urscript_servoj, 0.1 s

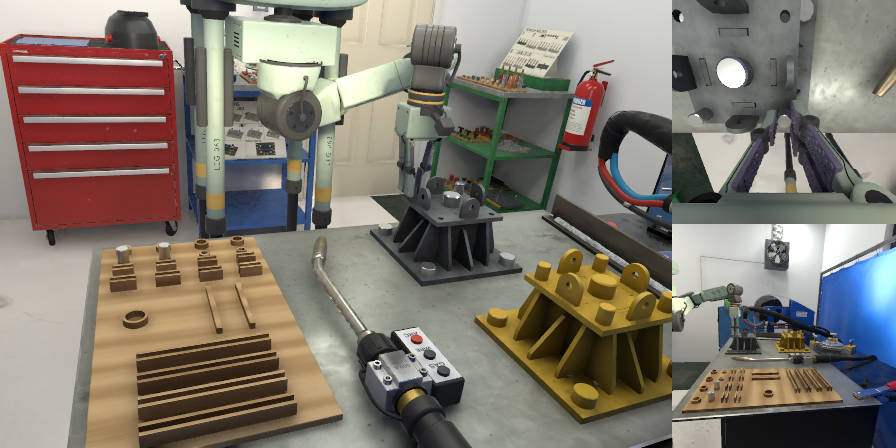R joints -101 103 65 132 64 99 -35, 497 167 131, 0 0 -100, -1 -100 0, 16. Torso joints 592. Base. Camera 1265 -314 432, -84 36 -40, 36 93 8
servoj([-1.7637, 1.7968, 1.1380, 2.2997, 1.1114, 1.7226, -0.6132])
rq_move(222)
set_torso([0.592])
set_base([0.000, 0.000, 0.0000])

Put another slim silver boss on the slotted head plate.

servoj([-1.7635, 1.7933, 1.1458, 2.3032, 1.1181, 1.7188, -0.6137])
rq_move(255)
set_base([0.000, 0.000, 0.0001])
